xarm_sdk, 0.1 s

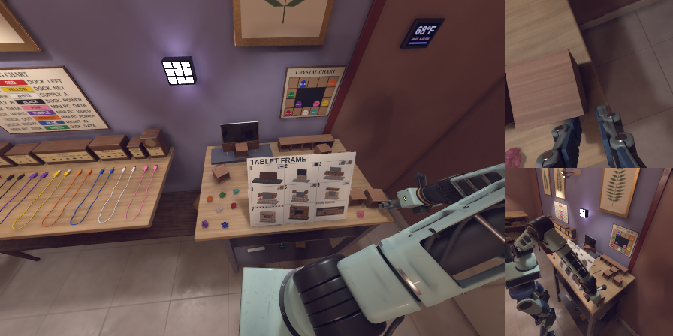R 383 -446 41, 31 0 -95, 1 -100 0, 21. Base. Camera -1 137 706, 67 2 -74, 3 -100 0
arm.set_servo_cartesian([383.2, -446.4, 40.6, 179.8, -18.2, 0.7])
arm.set_gripper_position(132)
base.move(0.0, 0.0, 0.0)

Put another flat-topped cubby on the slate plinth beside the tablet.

arm.set_servo_cartesian([387.2, -445.9, 32.0, 179.9, -18.3, 0.3])
arm.set_gripper_position(135)
